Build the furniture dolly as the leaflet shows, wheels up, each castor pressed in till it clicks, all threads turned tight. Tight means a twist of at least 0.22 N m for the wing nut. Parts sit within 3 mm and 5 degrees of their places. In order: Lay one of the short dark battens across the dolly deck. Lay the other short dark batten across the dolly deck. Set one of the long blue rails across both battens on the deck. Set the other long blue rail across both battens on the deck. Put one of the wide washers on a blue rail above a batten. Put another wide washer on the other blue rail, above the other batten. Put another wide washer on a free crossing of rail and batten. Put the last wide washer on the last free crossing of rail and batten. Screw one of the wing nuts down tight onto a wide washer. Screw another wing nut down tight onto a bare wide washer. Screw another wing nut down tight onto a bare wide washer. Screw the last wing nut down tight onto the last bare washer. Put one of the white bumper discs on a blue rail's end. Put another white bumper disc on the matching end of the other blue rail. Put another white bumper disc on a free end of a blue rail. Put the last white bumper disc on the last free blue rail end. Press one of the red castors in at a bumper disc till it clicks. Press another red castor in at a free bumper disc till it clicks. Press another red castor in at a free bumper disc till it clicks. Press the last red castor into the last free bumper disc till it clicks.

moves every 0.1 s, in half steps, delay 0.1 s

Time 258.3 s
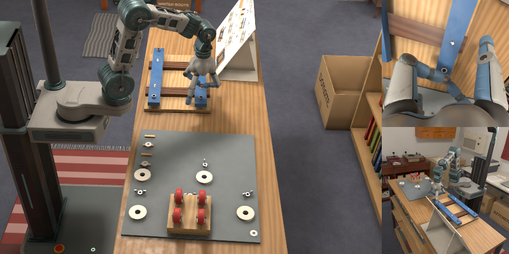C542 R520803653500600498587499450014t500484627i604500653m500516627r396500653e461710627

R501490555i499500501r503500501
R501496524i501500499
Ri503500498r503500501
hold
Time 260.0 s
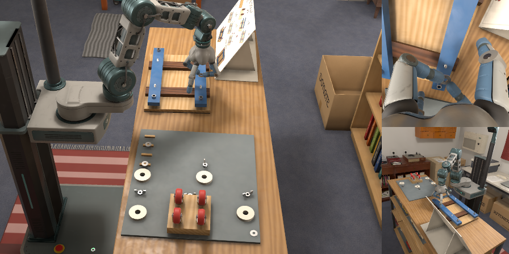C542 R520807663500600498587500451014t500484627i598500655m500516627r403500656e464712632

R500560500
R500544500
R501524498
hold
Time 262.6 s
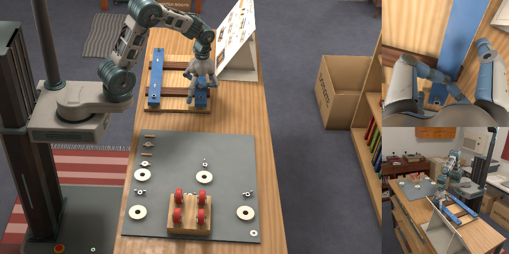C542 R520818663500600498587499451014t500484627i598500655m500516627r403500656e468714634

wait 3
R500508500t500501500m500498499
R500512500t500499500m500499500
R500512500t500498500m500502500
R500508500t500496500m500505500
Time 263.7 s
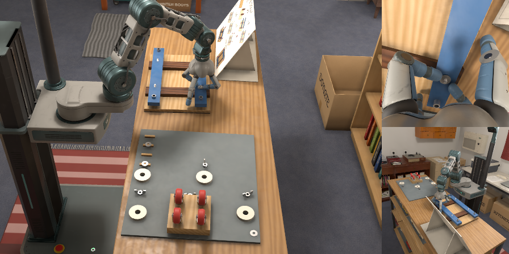C542 R520820663500600498587499451027t500477627i609500649m500523627r391500649e469714635

Rt500499501i513500490r487500490
Ri509500493r491500493
R500500500t500497500i506500495m500503500r496500497
R500486500t500497500i504500497r497500498
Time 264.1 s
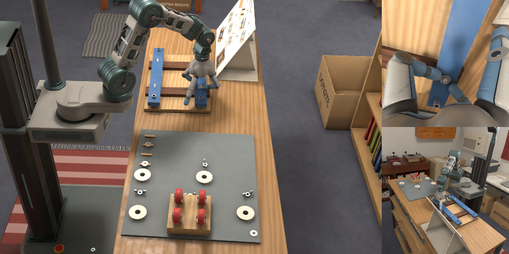C542 R520820663500600498587499451029t500476628i622500640m500524627r377500639e469714635

R498472496500502500500
R485460476500506500500
R469454452500514500500
R450462423500522500500
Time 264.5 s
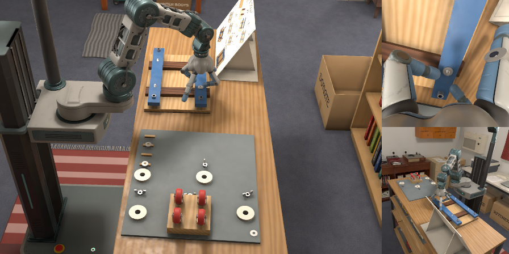C542 R517811658500600498584499446033t500474628i624500638m500526627r376500638e462711629

R436476403500526500500
R430490391500528500500
R428500390499530502500
R428504390499530502500
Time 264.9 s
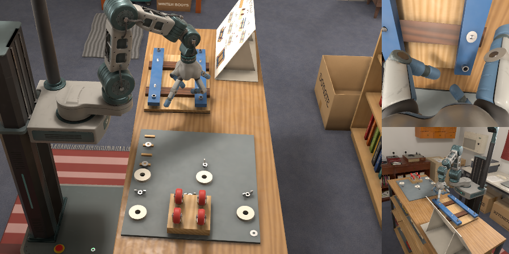C542 R503808636501600499572499430034t500474628i624500638m500526627r376500638e445706614

R428502390499530502500e413502432
R429502388501530503500
R431504389501530503500e414510438
R438506404499526502500e431506423
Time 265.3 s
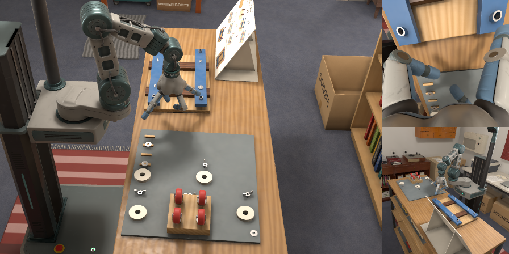C542 R488808613500600500554500416034t500474628i624500638m500526627r376500638e427707601

R446506418499522502500e446502413
R450510423500522500500e452498422
R447516419500524500500e451496436
R446520418500522500500e452496448
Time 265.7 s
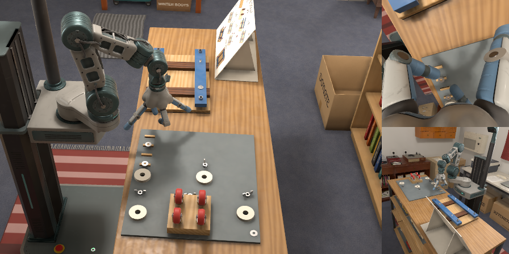C542 R476810595500600499539499408034t500474628i624500638m500526627r376500638e416707585

R458520435500518500500e464498467
R474514459500512500500e477498483
R489508484e488500492
hold
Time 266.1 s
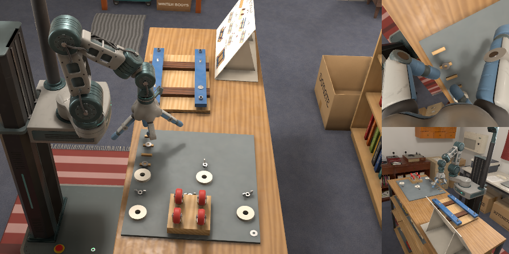C542 R470812586500600499530499405034t500474628i624500638m500526627r376500638e411707580

R501502498
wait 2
R500506500
R502516501
R503530499502500501500
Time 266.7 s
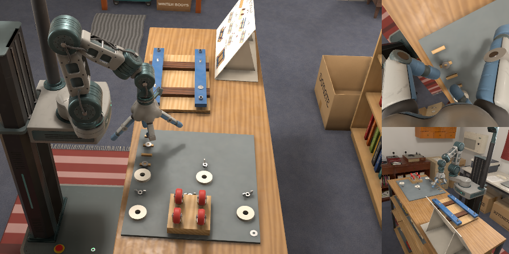C542 R470813585500600499531499405034t500474628i624500638m500526627r376500638e412707580

R503548499
R501562498
R501558498
R500546500500500500500e532508494
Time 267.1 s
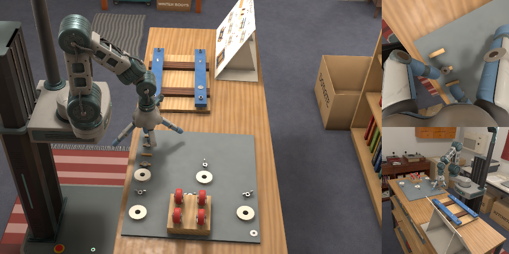C542 R470823585499600500531500405034t500474628i624500638m500526627r376500638e423706580

R500534500e518508495
R498524499e509506496
R500514500i501500499
R500508500
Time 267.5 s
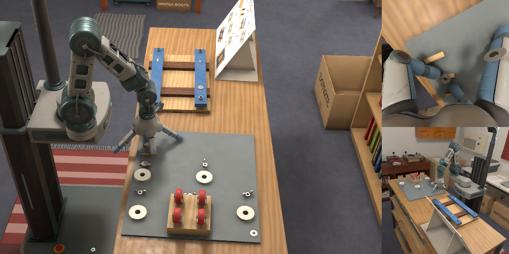C542 R470829585500600500531500405034t500474628i626500637m500526627r376500638e427708580

hold
hold
Rt500505500i497500502m500495500
Ri498500502
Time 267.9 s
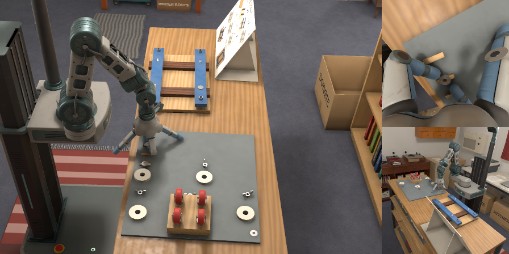C542 R470829585501600500531500405032t500475628i626500636m500525627r376500638e427708580

Rt500505500m500495500
Rt500505500m500495500
Rt500505500m500495500
Rt500505500m500495500
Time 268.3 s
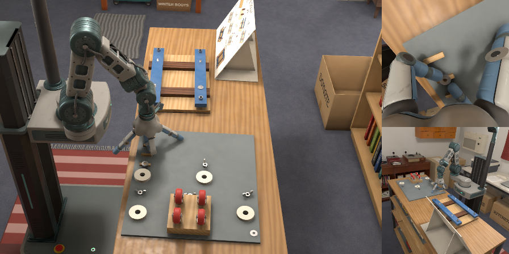C542 R470829585500600500531500405018t500482628i627500636m500519627r376500638e427708580

Rt500505500m500495500
Rt500501499i497500503m500499499
Rt500501498i495500505m500498498r503500503
Ri493500507m500498497r506500505
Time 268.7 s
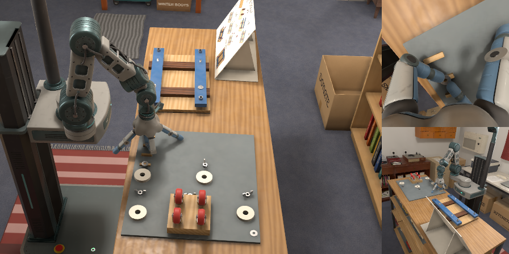C542 R471829585500600500531500405014t500484627i626500637m500517627r376500639e427708580

Rt500502499m500497498r507500506
Ri493500507r507500505
Ri493500507m500496498r507500505
Rr507500505
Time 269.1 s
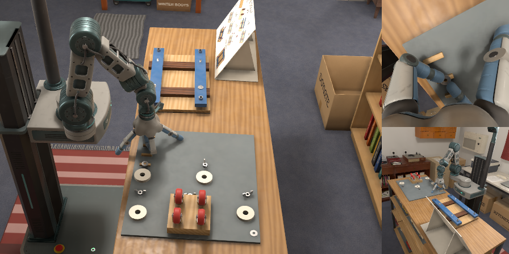C542 R471829585501600501531500405014t500484627i624500638m500517627r385500645e427708579

Rt500502498i492500506r507500505
R496504500i492500506r507500505
R496492500i493500506r507500504
R499476502r507500504
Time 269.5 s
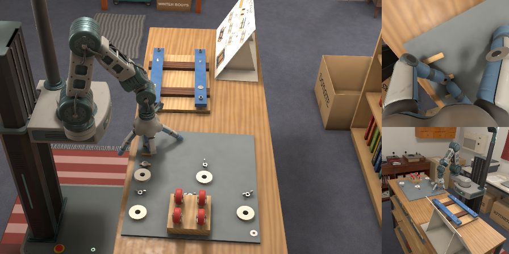C542 R470828585501600501531500405013t500484627i621500641m500517627r393500651e425708579

R507454519498498503500i493500505r506500503e460498496
R515440543i493500505r506500503
R520434572500496500500i493500505r505500502
R531440596502494501500i493500505r504500502
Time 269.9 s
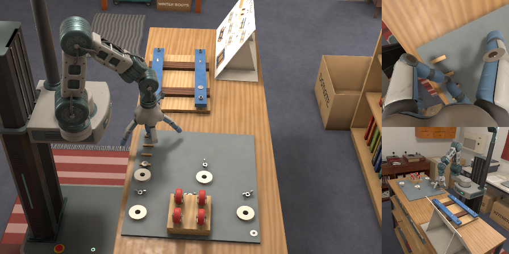C542 R473816594500600500532500405013t500484627i612500647m500517627r400500655e419707580

R531454612502494501500t500502499i493500505
R525470620500494500500i493500504
R519486626500494500500i493500504
R518498628502492501500
